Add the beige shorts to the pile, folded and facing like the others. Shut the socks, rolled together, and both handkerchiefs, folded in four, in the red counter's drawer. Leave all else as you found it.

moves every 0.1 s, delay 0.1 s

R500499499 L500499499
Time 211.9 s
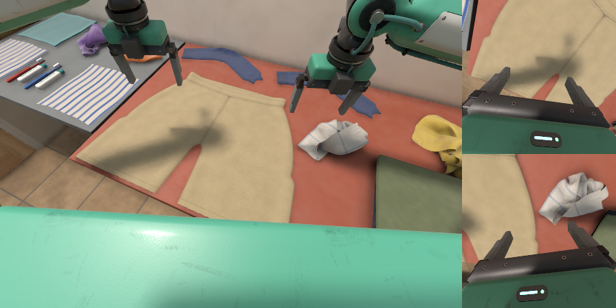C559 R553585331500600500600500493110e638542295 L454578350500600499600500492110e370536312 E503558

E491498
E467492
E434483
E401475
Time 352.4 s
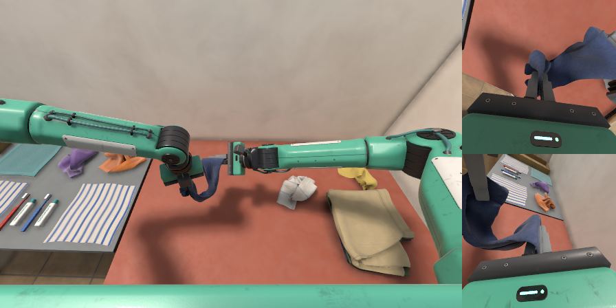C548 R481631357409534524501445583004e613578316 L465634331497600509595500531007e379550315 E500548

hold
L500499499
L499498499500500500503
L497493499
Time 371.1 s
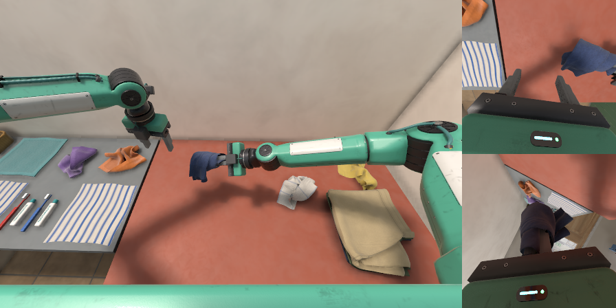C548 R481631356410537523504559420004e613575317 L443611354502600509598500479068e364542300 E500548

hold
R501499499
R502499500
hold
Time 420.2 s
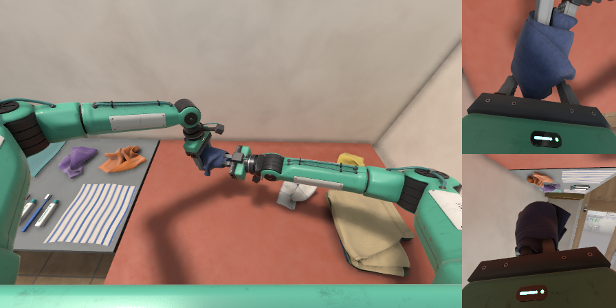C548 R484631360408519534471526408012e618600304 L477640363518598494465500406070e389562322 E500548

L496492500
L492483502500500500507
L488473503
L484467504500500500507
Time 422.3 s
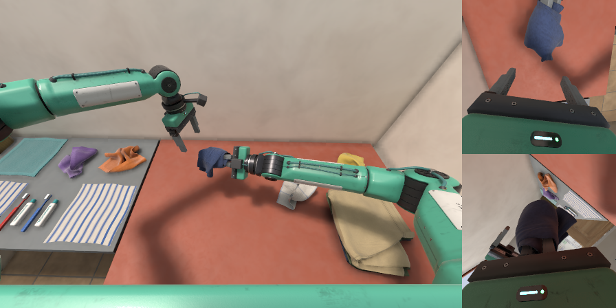C548 R484631360408519534491575435012e618600304 L466617367518598494465500406090e381551316 E500548

R500499499537492487500
R500499498536493487500
R500499498536493487500
R500499499536492487500
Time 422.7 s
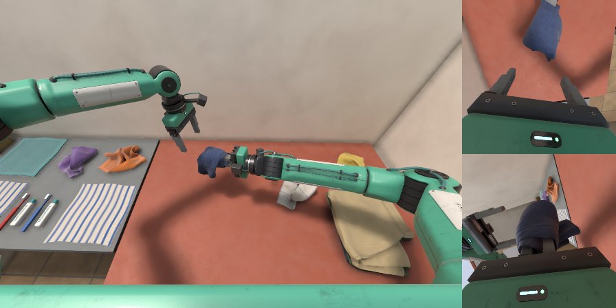C548 R484631360408519535517598491012e618600304 L466617367518598494465500406090e381551316 E500548

R500499499536492486500
R500499499536493486500
R500499499536492487500
R501499499536492487500
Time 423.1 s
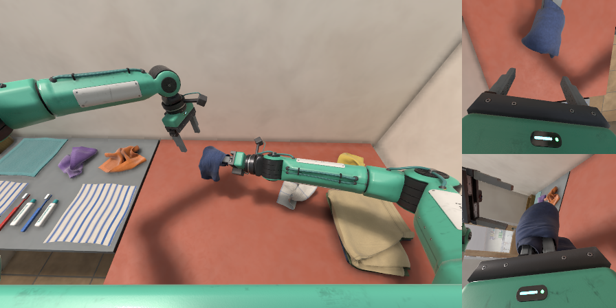C548 R484631360408519535534583545012e618600304 L466617367518598494465500406090e381551316 E500548

R501499498536492487500
R500499498536492487500
R500499499535493487500
R500499499535493487500
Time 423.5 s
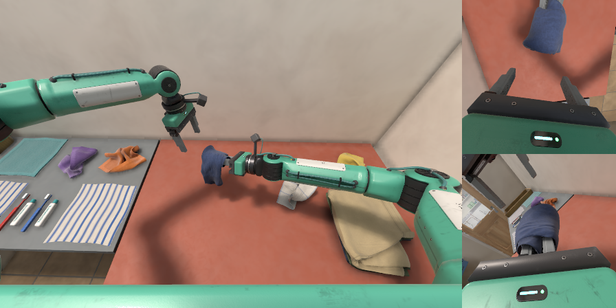C548 R484631360408519534539539583012e618600304 L466617367518598494465500406090e381551316 E500548

R500499499529494490500
R500499499521496493500
R500499499511498496500
hold
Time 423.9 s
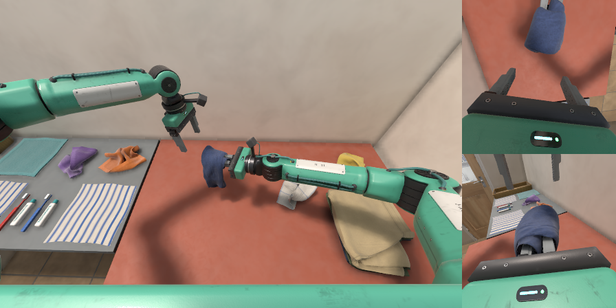C548 R484631360408519535534494594013e618600304 L466617367518598494465500406090e381551316 E500548

hold
hold
hold
hold
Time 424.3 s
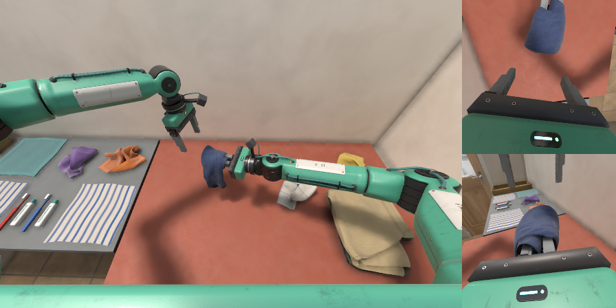C548 R484631360408519535534491594013e618600304 L466617367518598494465500406090e381551316 E500548

R496498495501500502500
R492497492502500504500
R490496489502501507500
R490495489503503509500
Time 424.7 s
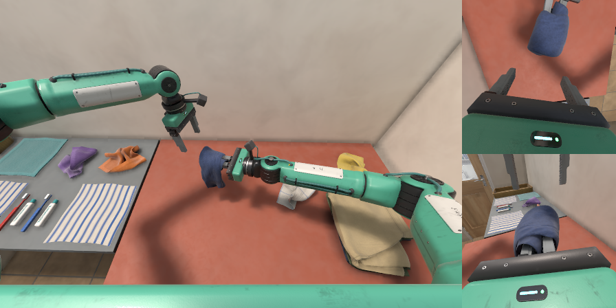C548 R482630358408515535534491594013e617604302 L466617367518598494465500406090e381551316 E500548

R492495490503504509500
R496495493503505508500
R500497495502504507500
R502499497501504505500
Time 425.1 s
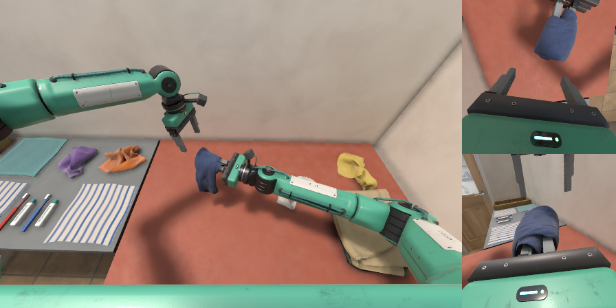C548 R479628355409502541541492591013e613620292 L466617367518598494465501406090e381551316 E500548

R502499498
hold
hold
hold
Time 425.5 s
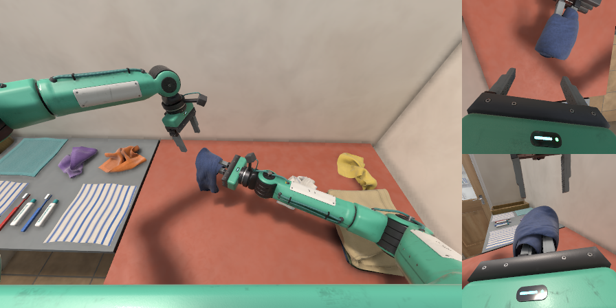C548 R480628355410499544543493590013e612626287 L466617367518598494465500406090e381551317 E500548

hold
hold
hold
hold
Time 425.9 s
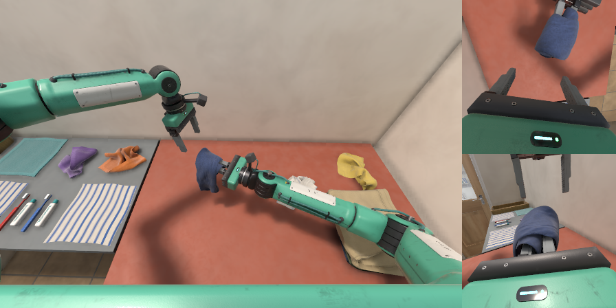C548 R480628355410499544543493590013e612626286 L466617367518598494465500406090e381551317 E500548

hold
hold
hold
R500498499499500501500
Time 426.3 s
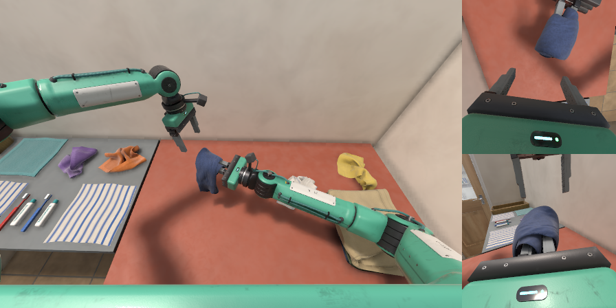C548 R480628355410499544543493590013e612626286 L466617367518598494465500406090e381551317 E500548

R500498499494500503500
R500499499487500506500
R501499499479500510500
R501499499473500513500
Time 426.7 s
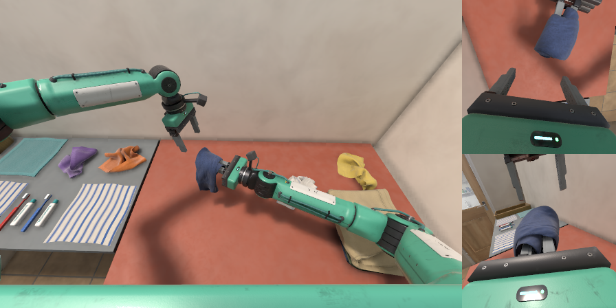C548 R480628355410499544543508590013e612626287 L466617367518598494465500406090e381551317 E500548

R500499499470500514500
R500499499470500515500
R500499498469499515500
R500500498469499515500
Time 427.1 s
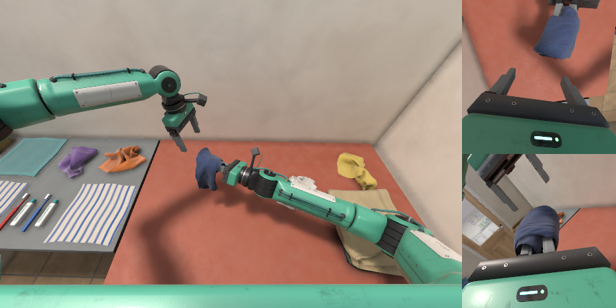C548 R480628355410498544536554576012e611627286 L466617367518598494465500406090e381551317 E500548

R501499499470500514500
R501499499470500514500
R500499499470500514500
R500499499470500515500
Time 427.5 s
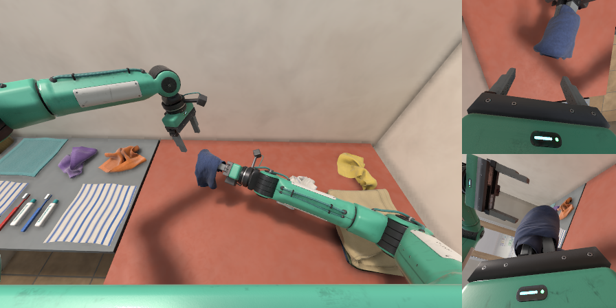C548 R480628355410499544519588543012e612627286 L466617367518598494465500406090e381551317 E500548

R500499499470500514500
R500499499470499514500
R500499499470499514500
R501499499470500514500
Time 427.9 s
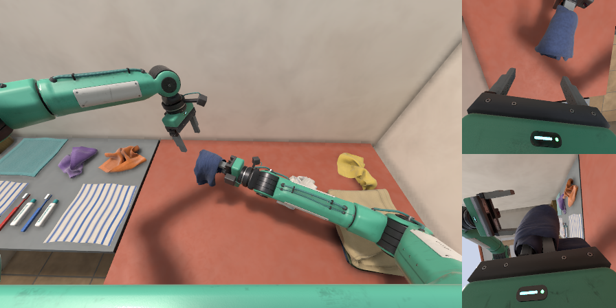C548 R480628355410499543498600499012e612626287 L466617367518598494465500406090e381551317 E500548

R501499499470500515500
R500499498470500515500
R500499499470500514500
R500499499470500514500
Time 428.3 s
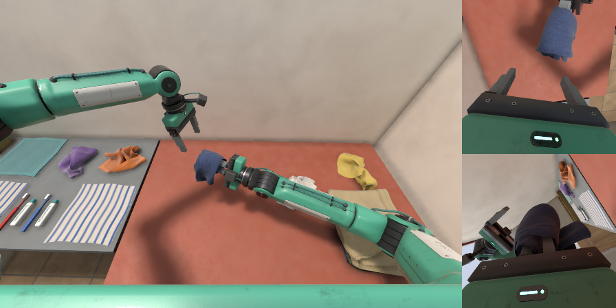C548 R480628355410498544477586455012e611627286 L466617367518598494465500406090e381551317 E500548

R500499499470500514500
R500499498471500514500
R500498499476500512500
R500499499483500508500
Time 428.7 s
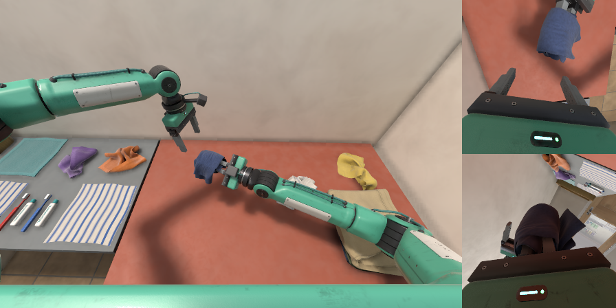C548 R480628355410499544462552424012e611627286 L466617367518598494465500406090e381551316 E500548

R501499499492500504500
hold
hold
R500499498500500500500
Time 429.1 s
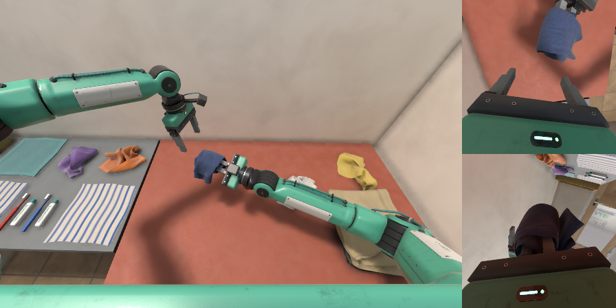C548 R480628355410498544460541418012e611627286 L466617367518598494465500406090e381551317 E500548

hold
hold
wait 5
R500499499500500500497 L503499496
L506499492501501502500
